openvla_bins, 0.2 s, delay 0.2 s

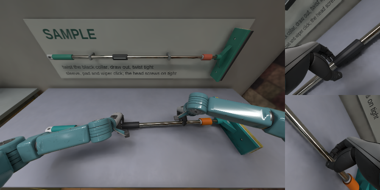R 231 157 548, 21 86 46, -5 -46 89, 15, tips 15 33 123, 21 63 125, 4 64 125. L -122 178 542, 6 69 72, 4 72 -69, 47, tips 15 -16 125, 21 -78 125, 4 -78 125. Base. Head 0 41. Camera 533, 0 -75 -66

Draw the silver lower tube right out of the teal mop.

111 129 127 128 128 128 0 128 128 128 128 128 128 128 128 128 131 129 128 128 128 128 122 128 128 128 128 128 128 128 128 128 128 128 128 128 128
